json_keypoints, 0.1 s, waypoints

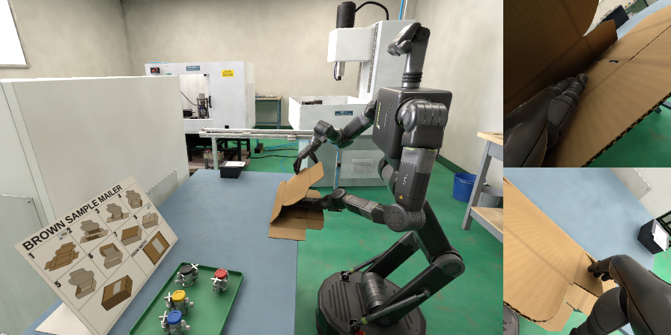R 345 -145 930, -20 -2 -98, 97 10 -20, 96, tips 15 -12 123, 21 107 124, 4 106 125, -13 107 122, -28 104 102. L 376 -15 744, 44 -10 -89, -87 18 -45, 30, tips 56 -104 74, 27 -144 96, 4 -154 100, -18 -145 97, -40 -123 85. Base. Camera 385 1133 1409, 18 -92 -34, -98 -19 -2
{"right": {"points": [369.2, -142.8, 1047.6, 288.4, -151.2, 941.9, 401.4, -139.1, 918.4], "thumb": [15.1, -12.2, 123.0], "index": [21.2, 107.0, 123.7], "middle": [4.3, 106.5, 125.2], "ring": [-12.5, 106.7, 121.6], "little": [-28.1, 104.4, 102.2]}, "left": {"points": [323.3, -2.4, 851.3, 354.3, -10.4, 733.1, 397.8, -19.3, 755.5], "thumb": [55.6, -104.0, 74.3], "index": [26.6, -143.9, 96.4], "middle": [4.5, -153.5, 100.1], "ring": [-17.7, -145.3, 97.0], "little": [-40.1, -123.1, 84.7]}, "base": [0.0, 0.0, 0.000]}

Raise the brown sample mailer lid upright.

{"right": {"points": [384.2, -142.1, 1069.5, 302.9, -150.7, 964.2, 415.7, -138.5, 940.0], "thumb": [14.9, -12.0, 123.1], "index": [21.5, 109.8, 122.4], "middle": [4.3, 105.7, 125.6], "ring": [-12.6, 106.7, 121.6]}, "left": {"points": [324.8, -1.2, 843.3, 352.9, -8.0, 724.4, 395.5, -16.9, 744.7], "thumb": [56.0, -103.1, 75.3], "index": [26.9, -140.1, 100.7], "middle": [3.8, -151.9, 102.3], "ring": [-16.7, -139.5, 102.6], "little": [-39.8, -123.2, 85.0]}, "base": [0.6, -0.1, 0.000]}
